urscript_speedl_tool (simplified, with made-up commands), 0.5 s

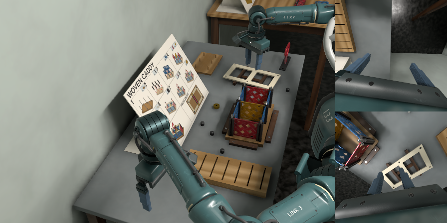R 283 823 1271, 0 100 0, -57 0 82, 44. L -73 739 594, 0 100 0, -55 0 -84, 110. Base. Camera 954, -5 63 77, 100 8 0

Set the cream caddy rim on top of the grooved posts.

right: speedl(in_tool([-0.091, 0.087, 0.052, 0.00, 0.02, -0.63]), a=5)
right: rq_move(154)
left: speedl(in_tool([0.000, 0.000, 0.000, 0.00, 0.00, 0.00]), a=5)
left: rq_move(0)
set_base([0.000, 0.000, 0.000])
